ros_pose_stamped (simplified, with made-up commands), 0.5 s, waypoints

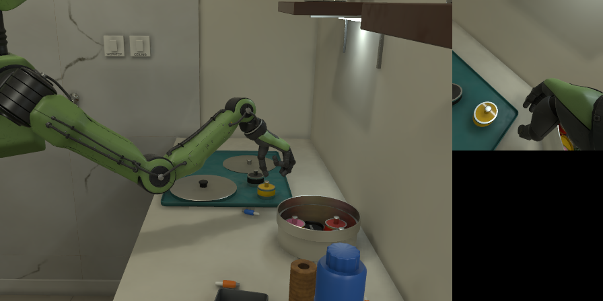R 687 -302 117, 4 2 -100, 90 -43 2, 35, tips 15 23 124, 24 73 125, 6 73 125, -10 40 65. Base. Camera -164 -1216 585, 57 76 -31, 80 -59 1
pose: {position: {x: 0.6870, y: -0.3016, z: 0.1170}, orientation: {x: 0.845, y: 0.534, z: 0.022, w: 0.000}}
gripper: {position: 0.0345}
thumb: {thumb_x: 0.0148, thumb_y: 0.0232, thumb_z: 0.1241}
index: {index_x: 0.0239, index_y: 0.0727, index_z: 0.1251}
middle: {middle_x: 0.0061, middle_y: 0.0726, middle_z: 0.1249}
ring: {ring_x: -0.0100, ring_y: 0.0404, ring_z: 0.0653}
base: {forward: 0.0000, left: 0.0000, turn_left: 0.000}

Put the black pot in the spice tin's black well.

pose: {position: {x: 0.7351, y: -0.1904, z: 0.1003}, orientation: {x: 0.737, y: 0.675, z: 0.021, w: 0.019}}
gripper: {position: 0.0242}
thumb: {thumb_x: 0.0150, thumb_y: 0.0294, thumb_z: 0.1241}
index: {index_x: 0.0239, index_y: 0.0664, index_z: 0.1252}
middle: {middle_x: 0.0061, middle_y: 0.0670, middle_z: 0.1249}
ring: {ring_x: -0.0100, ring_y: 0.0404, ring_z: 0.0655}
